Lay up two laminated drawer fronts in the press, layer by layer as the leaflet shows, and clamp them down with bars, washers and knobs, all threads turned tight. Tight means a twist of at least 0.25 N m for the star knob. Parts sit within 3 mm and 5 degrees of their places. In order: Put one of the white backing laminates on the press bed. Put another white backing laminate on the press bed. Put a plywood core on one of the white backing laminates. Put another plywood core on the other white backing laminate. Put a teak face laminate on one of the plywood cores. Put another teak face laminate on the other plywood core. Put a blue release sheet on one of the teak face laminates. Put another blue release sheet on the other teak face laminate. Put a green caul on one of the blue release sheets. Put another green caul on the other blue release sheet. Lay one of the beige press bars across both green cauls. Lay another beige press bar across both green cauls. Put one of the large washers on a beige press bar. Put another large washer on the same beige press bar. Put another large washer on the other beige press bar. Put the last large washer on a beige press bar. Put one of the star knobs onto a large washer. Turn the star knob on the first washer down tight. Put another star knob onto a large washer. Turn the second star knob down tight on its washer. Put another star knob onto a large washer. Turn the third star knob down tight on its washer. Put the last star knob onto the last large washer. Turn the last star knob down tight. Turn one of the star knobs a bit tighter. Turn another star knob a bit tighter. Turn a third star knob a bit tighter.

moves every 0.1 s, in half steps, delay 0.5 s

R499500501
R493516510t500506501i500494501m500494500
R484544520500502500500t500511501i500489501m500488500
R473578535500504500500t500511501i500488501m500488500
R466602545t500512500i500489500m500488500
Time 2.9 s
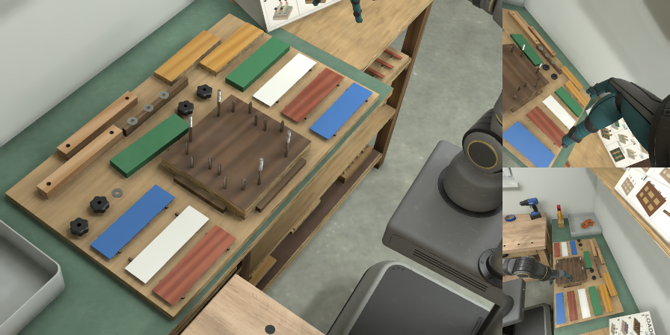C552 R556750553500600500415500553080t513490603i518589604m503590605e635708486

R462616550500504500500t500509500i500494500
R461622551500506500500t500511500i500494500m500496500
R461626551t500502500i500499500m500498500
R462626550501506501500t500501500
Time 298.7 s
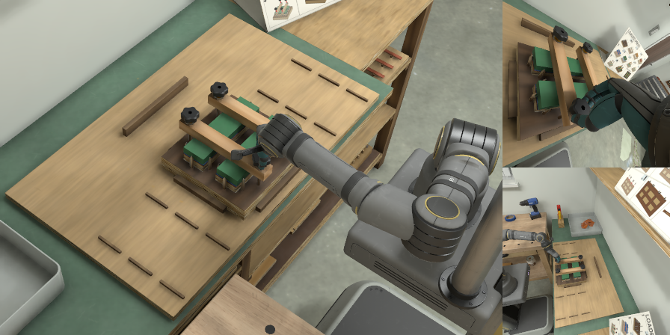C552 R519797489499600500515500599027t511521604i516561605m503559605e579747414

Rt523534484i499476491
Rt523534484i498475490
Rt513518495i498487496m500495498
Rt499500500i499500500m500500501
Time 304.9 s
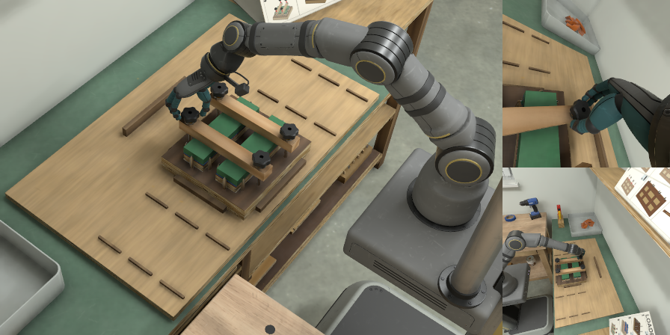C552 R481797518500600501401500484036t513515604i518563605m503563605e565718484

Rt502526492i499481495m500490497
Rt504536485i499475491m500486495
hold
R501500502498500501500t504536485i499475491m500486496
R501500502498504501500
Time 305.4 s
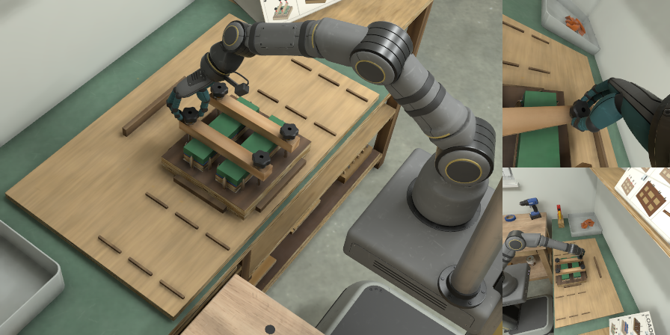C552 R481797518500600501401500484029t513519604i518560605m503561605e565718484

R501502502498540501500
R503502501499584498500
R504504500499622498500
R503506501499638498500
R503504501500644500500e449576324
R501500502503644501500t510534485i496475490m502486495
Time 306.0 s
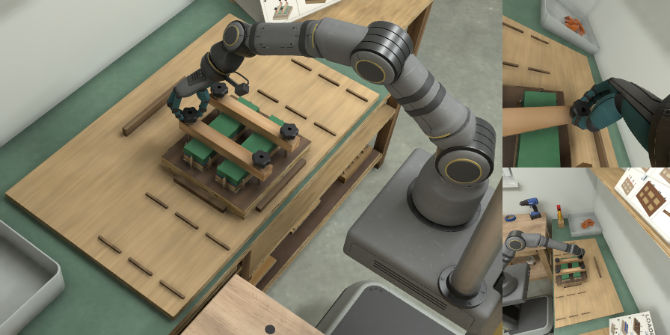C552 R481797518500600500401500489027t512519604i519559605m503560605e565717484

R499498503504646500500t509534485i495476491m502487495
R498498501504646500500
R498498501504646500500
R500498500504642498500
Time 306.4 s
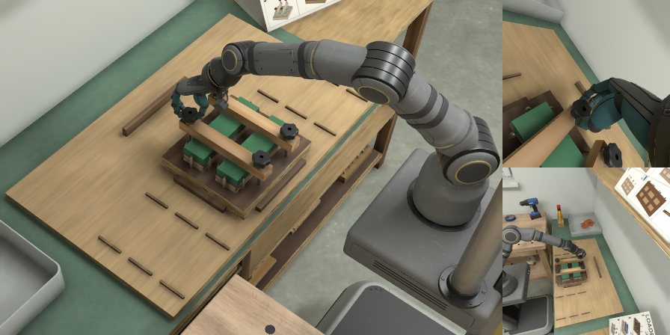C552 R481797518501600497417502556025t508522604i521559605m502559605e562719464

R503498501505606497500
R504498500504562498500
Rt515534485
hold
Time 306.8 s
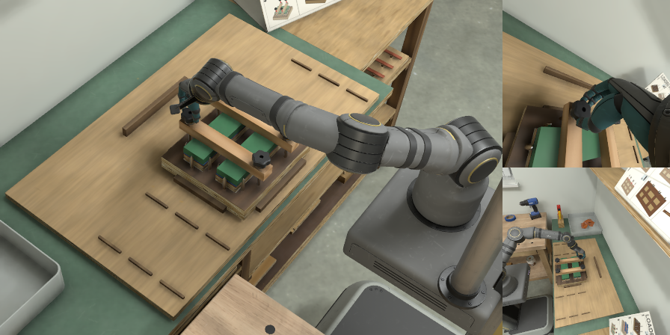C552 R481797518499600497483502599025t505521603i518559605m503559605e552741449

hold
R504498500
Rt509520494i500486496m500493497
Rt501502500i500499500m500499500
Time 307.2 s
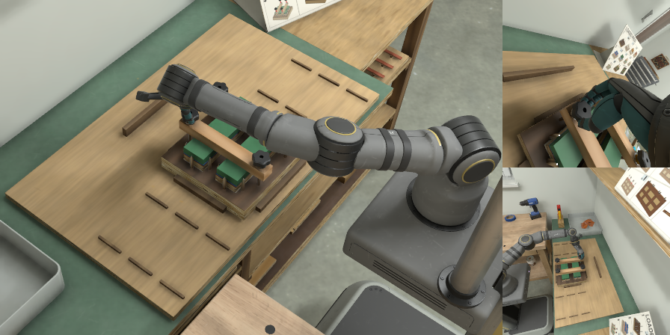C552 R481797518499600500528500596024t503522603i517559605m503559605e548750459

Rt500499500i500501500m500501500
Rt500498500i499502500m500501500
Rt500498500i499502500m500502500
Rt500498500i499502500m500503500
Rt504491501i499507500m500507500
Rt507489501i499512500m500509500
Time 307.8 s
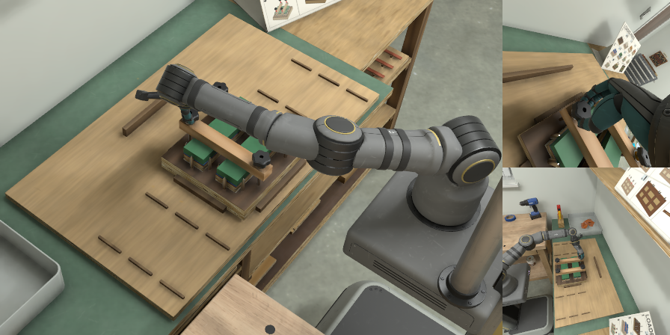C552 R481797518499600500529500596027t503521603i519560605m503560605e548750459

Rt508491501i500510500m500506500
Ri500503500
Rt504499501i501497500
Rt502500500
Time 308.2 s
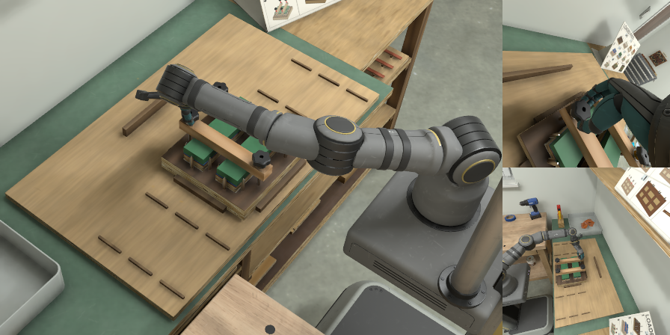C552 R481797518499600500530500596034t503517603i517564606m503564606e548750459

R501500502500482500500t502501500
R501498502500444500500e519474436
R501498502500406500500
R503496501500382500500
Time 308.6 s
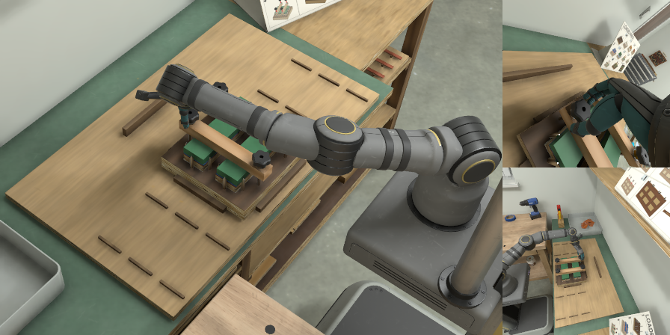C552 R481797518499600500530500596050t511508604i517572606m503570606e548750459

R505500502503372501500
R505502502503370501500
R505504502501370502500
R503502501501370502500
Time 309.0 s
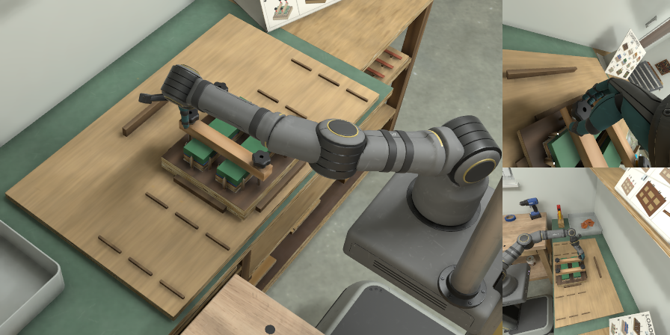C552 R481797518500600499497501600048t513509604i518569606m503570606e550747452

R500496500501370502500e555406654
R497488499502368504500
R496486502502368504500
R497486504500368504500
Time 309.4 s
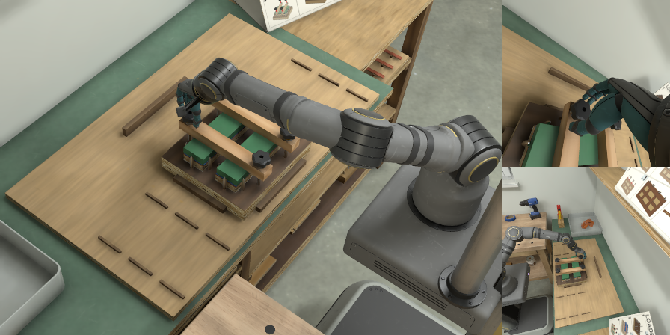C552 R482798518501600498438502579048t513509604i518569606m503570606e557728453

R497490504498368505500
R499494503496368504500e473572588
R503496505496388502500
R504498504496426502500
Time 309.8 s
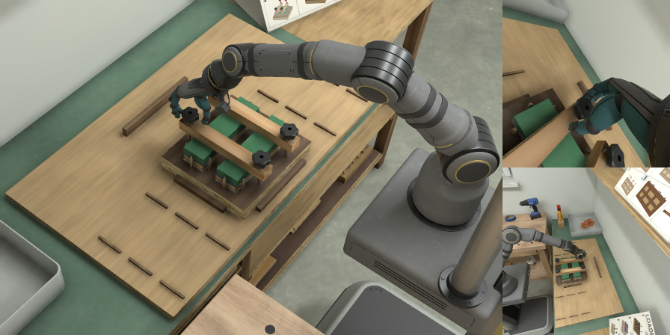C552 R482798518502600500401502517048t513509604i518569606m503570606e565716477

R504500504
hold
hold
hold
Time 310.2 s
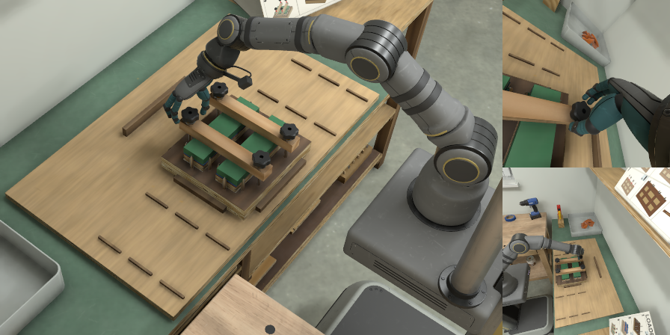C552 R481797518500600501418500442048t513509604i518569606m503570606e562724491

Rt500502500i500498500m500497500
Rt500505500i500496500m500495500
Ri500495500m500495500
Rt500505500i500495500m500494500
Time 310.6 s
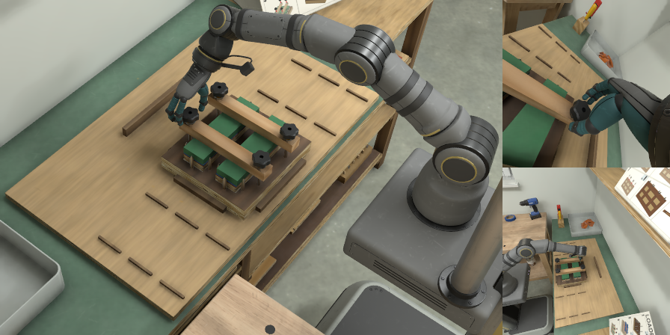C552 R481797518499600500424499435048t513509604i518569606m503570606e561728494

Rt500504500i500494500m500494500
Rt500504500i500494500m500494500
Rt500504500i500494500m500494500
Rt500504500m500499500
Rt500505499i500495499m500497499
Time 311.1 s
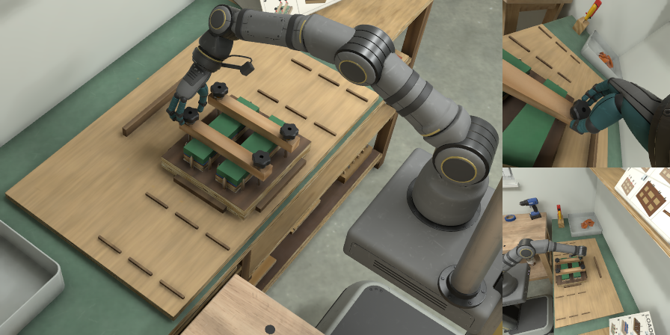C552 R481797518499600500424499435038t513514605i518565606m503565606e561728494

Rt502520495i499486496m501492497
Rt503533488i499477492m501487495
Rt504536484i499475490m501486494
R503498501500504500500t504537484i499474489m500484494
R501498502500540500500i498474489
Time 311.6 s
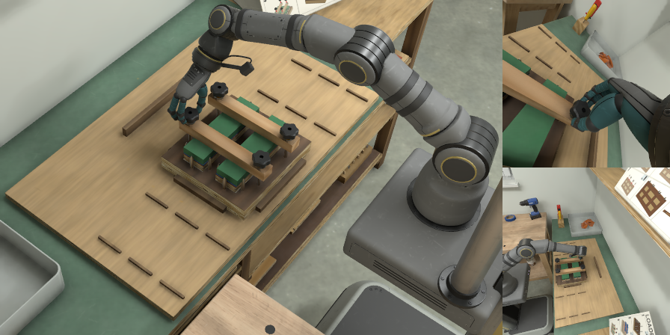C552 R481797518499600500424499435029t513518604i518559606m503560606e561728494

R502498499499584498500
R504498498499620498500m501487495
R504500498499638498500
R503500501502646499500t512536483i494476490e509456384
R504502503502648499500t517536484m501486495
R504502504502646499500
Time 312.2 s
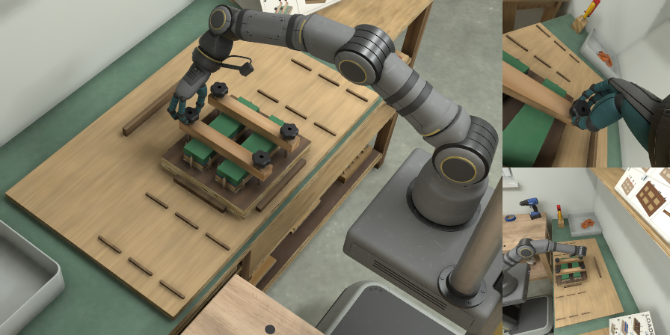C552 R481797519499600500418499443025t512519604i523558605m503557605e562724492

R505500506501646502500t521535484
R504496504503646501500
R504496503504644500500t521536483e443652388
R504496500506608499500
